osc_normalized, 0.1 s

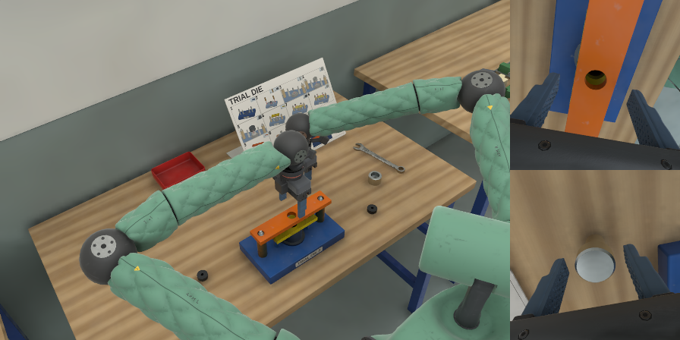R 792 -64 61, 0 -1 -100, -98 -18 0, 60. L 607 64 171, 0 0 -100, -98 -17 0, 74. Base. Camera -199 480 1147, 68 -27 -68, -42 -91 -7

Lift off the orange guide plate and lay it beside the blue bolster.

[0.000, -0.003, 0.058, 0.000, 0.000, 0.000, -0.10, -0.002, 0.007, -0.049, 0.000, 0.000, 0.000, -0.34, 0.000, 0.000, 0.000]
